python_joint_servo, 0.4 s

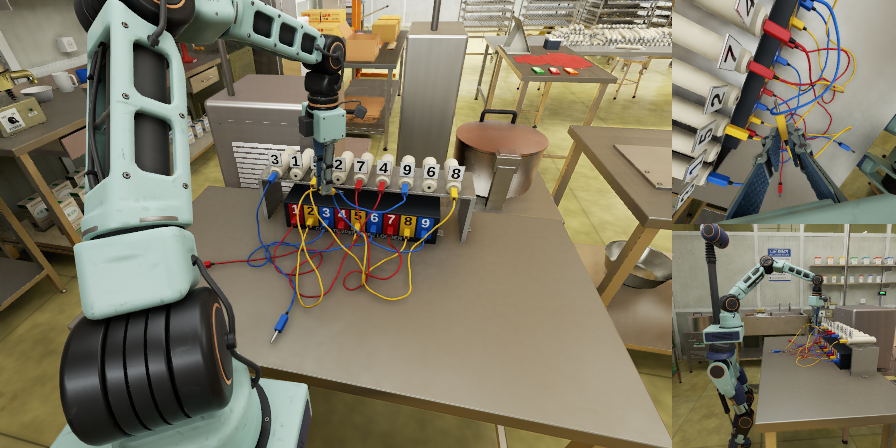R joints -25 44 -48 83 35 71 25, 578 -42 1055, -3 4 -100, -81 -59 1, 14. Torso joints 423. Base. Camera -110 -181 1465, 79 13 -60, 14 -99 -3
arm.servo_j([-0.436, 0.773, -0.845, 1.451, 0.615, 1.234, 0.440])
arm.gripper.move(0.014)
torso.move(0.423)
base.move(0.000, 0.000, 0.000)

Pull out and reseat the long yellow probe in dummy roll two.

arm.servo_j([-0.351, 0.778, -0.823, 1.398, 0.728, 1.401, 0.663])
arm.gripper.move(0.000)
